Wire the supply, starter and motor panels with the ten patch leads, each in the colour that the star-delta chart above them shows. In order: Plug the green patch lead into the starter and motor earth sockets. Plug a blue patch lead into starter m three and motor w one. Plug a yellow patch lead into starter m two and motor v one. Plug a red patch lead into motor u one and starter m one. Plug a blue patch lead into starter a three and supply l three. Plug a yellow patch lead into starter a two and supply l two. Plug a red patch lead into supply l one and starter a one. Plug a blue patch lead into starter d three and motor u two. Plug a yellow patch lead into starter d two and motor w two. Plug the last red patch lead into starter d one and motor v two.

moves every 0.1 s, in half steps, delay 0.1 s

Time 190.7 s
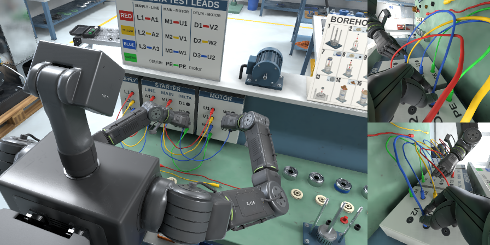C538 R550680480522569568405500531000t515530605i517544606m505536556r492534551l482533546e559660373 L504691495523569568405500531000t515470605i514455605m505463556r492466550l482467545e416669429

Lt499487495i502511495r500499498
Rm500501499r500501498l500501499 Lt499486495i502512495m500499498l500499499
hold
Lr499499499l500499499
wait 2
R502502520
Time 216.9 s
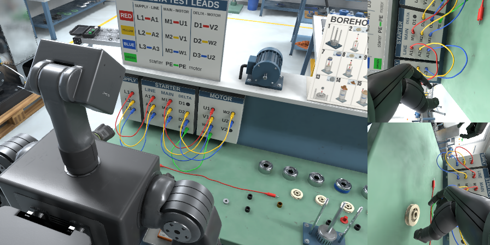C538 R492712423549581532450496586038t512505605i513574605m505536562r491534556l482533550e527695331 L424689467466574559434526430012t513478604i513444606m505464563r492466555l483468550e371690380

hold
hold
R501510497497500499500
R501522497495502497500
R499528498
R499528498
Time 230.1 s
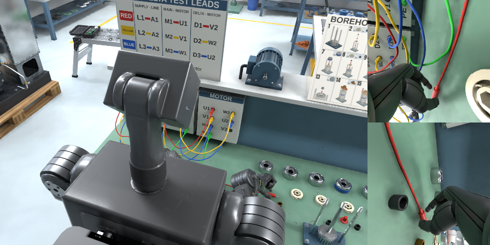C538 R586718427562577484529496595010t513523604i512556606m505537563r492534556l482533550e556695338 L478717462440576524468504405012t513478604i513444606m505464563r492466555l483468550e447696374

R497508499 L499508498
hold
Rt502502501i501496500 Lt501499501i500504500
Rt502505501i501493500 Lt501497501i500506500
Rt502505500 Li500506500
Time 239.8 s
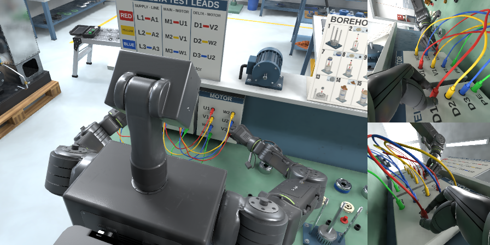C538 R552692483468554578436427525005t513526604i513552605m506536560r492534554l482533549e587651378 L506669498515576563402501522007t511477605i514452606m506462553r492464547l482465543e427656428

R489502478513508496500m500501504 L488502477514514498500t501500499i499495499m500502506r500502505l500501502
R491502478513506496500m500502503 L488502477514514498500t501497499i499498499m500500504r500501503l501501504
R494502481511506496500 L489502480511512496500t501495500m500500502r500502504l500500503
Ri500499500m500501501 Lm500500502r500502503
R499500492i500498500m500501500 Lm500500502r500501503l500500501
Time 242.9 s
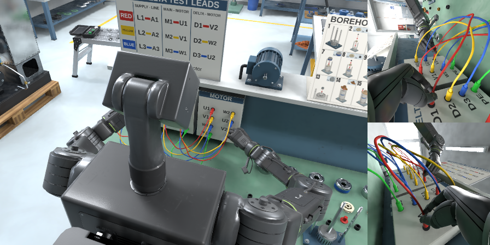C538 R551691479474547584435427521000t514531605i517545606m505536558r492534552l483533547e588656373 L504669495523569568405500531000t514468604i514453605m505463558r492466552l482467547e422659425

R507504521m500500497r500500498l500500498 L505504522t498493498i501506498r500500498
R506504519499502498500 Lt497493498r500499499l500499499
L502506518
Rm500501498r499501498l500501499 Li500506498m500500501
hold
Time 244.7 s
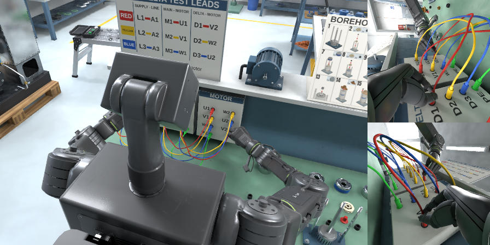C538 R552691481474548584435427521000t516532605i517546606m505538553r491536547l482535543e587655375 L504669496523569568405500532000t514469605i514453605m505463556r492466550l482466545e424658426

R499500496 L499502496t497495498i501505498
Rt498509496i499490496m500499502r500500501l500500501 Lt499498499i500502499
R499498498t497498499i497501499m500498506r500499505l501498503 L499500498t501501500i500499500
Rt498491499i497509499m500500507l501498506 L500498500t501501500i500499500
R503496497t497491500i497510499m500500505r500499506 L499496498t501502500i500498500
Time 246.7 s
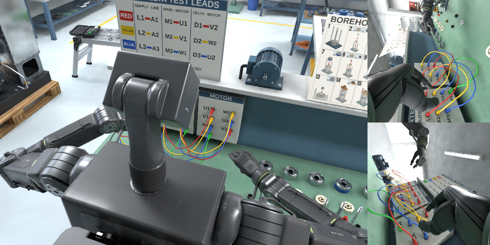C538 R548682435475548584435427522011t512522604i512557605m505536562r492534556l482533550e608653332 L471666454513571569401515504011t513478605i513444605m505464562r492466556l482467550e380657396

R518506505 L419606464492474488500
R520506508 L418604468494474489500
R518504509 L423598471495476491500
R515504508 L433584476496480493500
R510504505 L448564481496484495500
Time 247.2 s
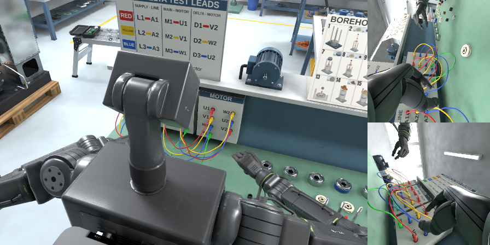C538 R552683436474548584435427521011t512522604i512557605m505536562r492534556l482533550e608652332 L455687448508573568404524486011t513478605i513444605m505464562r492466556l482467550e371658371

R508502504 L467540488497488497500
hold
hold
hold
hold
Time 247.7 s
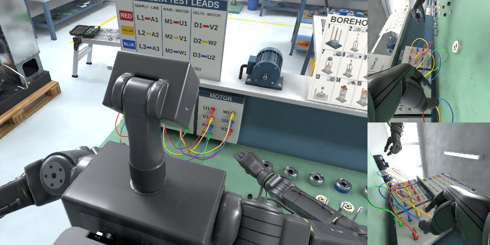C538 R553683437474548584435427521011t512522604i512557605m505536562r492534556l482533550e608651333 L449694446506574567405526480011t513478605i513444605m505464562r492466556l482467550e371660362

L499500498
hold
R499498498
hold
hold
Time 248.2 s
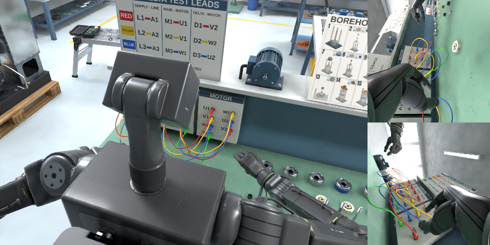C538 R553683437474548584435427522011t512522604i512557605m505536562r492534556l482533550e608651333 L449694446506574567405525480011t513478605i513444605m505464562r492466556l482467550e371660361

hold
hold
hold
hold
hold
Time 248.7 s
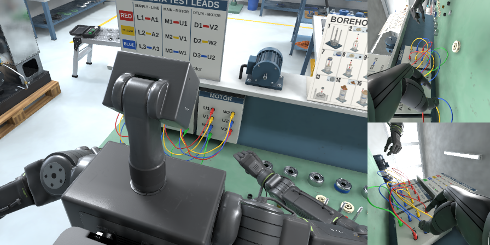C538 R553683437474548584435427522011t512522604i512557605m505536562r492534556l482533550e608651333 L449694446506574567405525480011t513478605i513444605m505464562r492466556l482467550e372660361

done
